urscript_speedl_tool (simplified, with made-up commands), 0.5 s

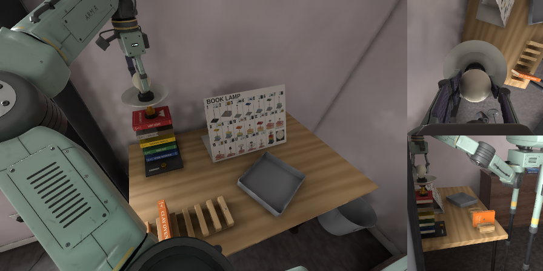R -207 240 508, 0 100 0, 56 0 -83, 55. Base. Head -20 44. Camera 622, 0 70 72, 100 0 0

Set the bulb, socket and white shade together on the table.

speedl(in_tool([0.000, 0.000, 0.000, -0.01, 0.00, -2.01]), a=5)
rq_move(151)
set_base([0.000, 0.000, 0.000])
set_head([0.00, 0.00])
